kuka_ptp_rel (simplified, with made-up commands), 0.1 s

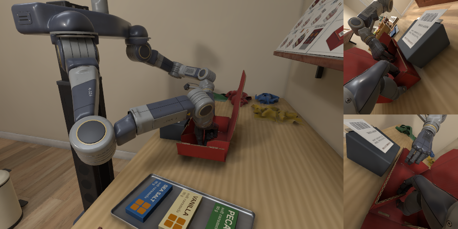R joints 43 54 -82 90 80 -68 -45, 450 -58 16, 1 2 -100, 11 99 2, 14, tips 14 35 122, 23 63 124, 6 65 124, -9 40 65, -21 39 59. L joints 57 66 -94 98 94 -58 -63, 439 113 37, 18 -6 -98, 5 100 -5, 7, tips 14 -31 124, 22 -53 123, 6 -53 122, -11 -50 65, -21 -40 52. Torso joints 532. Base. Camera 525 -714 378, -27 90 -34, 96 28 -1

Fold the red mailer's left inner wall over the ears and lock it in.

R: GRIP(23.6)
L: PTP_REL {A1 0.39, A2 -0.58, A3 -0.06, A4 -0.49, A5 0.50, A6 -0.15, A7 -1.25}
L: GRIP(0.0)
L: SET_little({little_x -0.1, little_y -0.9, little_z -0.7})
